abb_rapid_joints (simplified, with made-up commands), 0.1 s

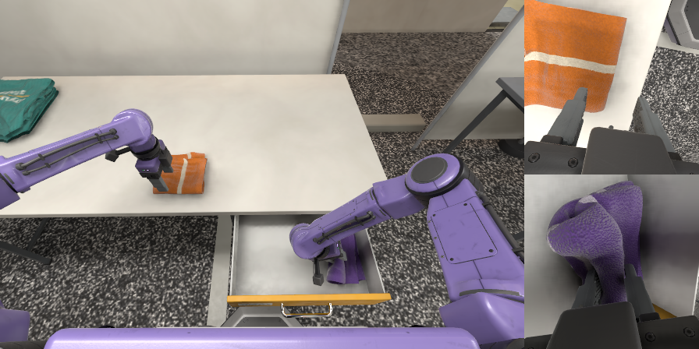R joints 84 19 37 103 -82 -94 124, 339 -249 682, 1 -63 -78, 1 -78 63, 32. L joints 91 59 78 98 -63 -93 -22, 517 294 882, 0 0 -100, -100 -1 0, 59. Torso joints 747. Base. Head 0 54. Camera 123 0 1453, 58 0 -81, 0 -100 0
T_ROB_R: MoveAbsJ [83.8,19.0,37.2,103.3,-82.5,-94.0,124.3], v10, fine, tool0;
T_ROB_R: g_MoveTo 31.9;
T_ROB_L: MoveAbsJ [90.7,59.1,77.7,98.3,-63.4,-93.4,-22.1], v10, fine, tool0;
T_ROB_L: g_MoveTo 58.7;
Set_torso [747.4];
Set_base [0.0,0.0,0.0];
Set_head [-0.1,54.4];

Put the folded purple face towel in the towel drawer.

T_ROB_R: MoveAbsJ [85.6,19.9,37.4,105.6,-82.3,-93.8,124.3], v100, fine, tool0;
Set_base [-0.2,0.0,0.0];
Set_head [-0.2,54.4];
